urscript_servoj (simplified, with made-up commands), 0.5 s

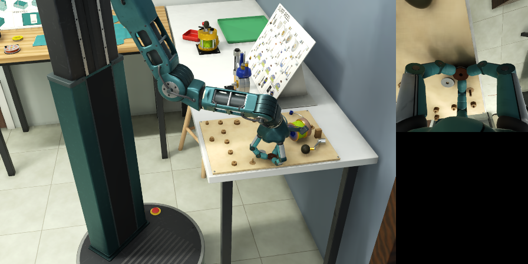R joints -17 18 70 39 -76 104, 464 188 11, 0 0 -100, -4 -100 0, 23, tips 0 -22 136, 16 10 136, -16 9 136. Torso joints 745. Base. Camera 910 -818 883, -48 66 -57, 82 57 -3
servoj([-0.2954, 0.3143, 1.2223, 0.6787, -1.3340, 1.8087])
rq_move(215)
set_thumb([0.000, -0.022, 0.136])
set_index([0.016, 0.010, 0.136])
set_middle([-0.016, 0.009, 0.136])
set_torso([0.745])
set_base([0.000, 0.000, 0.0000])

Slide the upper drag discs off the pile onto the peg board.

servoj([-0.2940, 0.3187, 1.1947, 0.6820, -1.3158, 1.7923])
rq_move(240)
set_thumb([0.000, -0.020, 0.134])
set_index([0.014, 0.006, 0.134])
set_middle([-0.015, 0.007, 0.134])
